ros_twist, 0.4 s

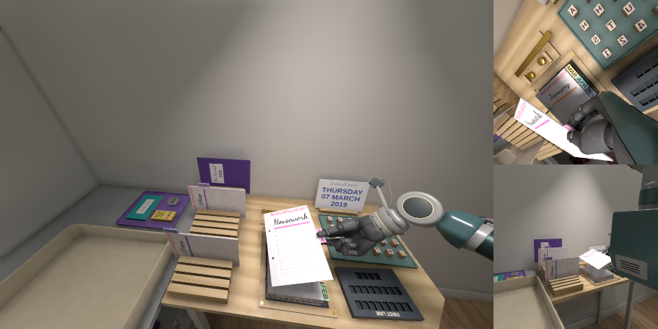R 421 -214 158, 1 97 -22, 14 -22 -96, 0, tips 15 41 124, 24 54 125, 6 54 125, -10 42 56, -22 41 51. Base. Camera 140 -6 581, 84 0 -55, 0 -100 0

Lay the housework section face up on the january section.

twist: {linear: {x: -0.012, y: -0.012, z: -0.066}, angular: {x: 0.28, y: 0.29, z: -0.29}}
gripper: {position: 0.000}
thumb: {thumb_x: 0.000, thumb_y: 0.000, thumb_z: 0.000}
index: {index_x: 0.000, index_y: 0.000, index_z: 0.000}
middle: {middle_x: 0.000, middle_y: 0.000, middle_z: 0.000}
ring: {ring_x: 0.000, ring_y: 0.000, ring_z: 0.000}
little: {little_x: 0.000, little_y: 0.000, little_z: 0.000}
cmd_vel: {linear: {x: 0.000, y: 0.000}, angular: {z: 0.000}}
